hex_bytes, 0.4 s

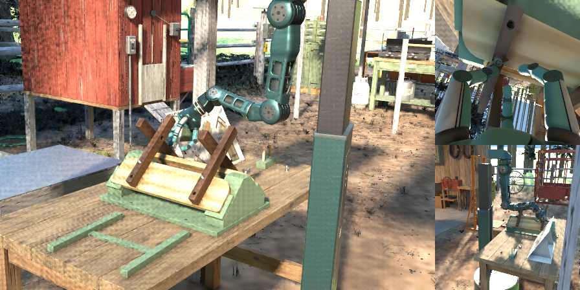R -138 473 1882, -40 70 -59, 75 -13 -65, 44, tips 0 -27 151, 28 16 152, -27 16 152. Base. Camera 641, 1 25 97, 100 -4 0

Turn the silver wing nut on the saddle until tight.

95E80280B800800800ADD8007E27FF800800800800800800800800800
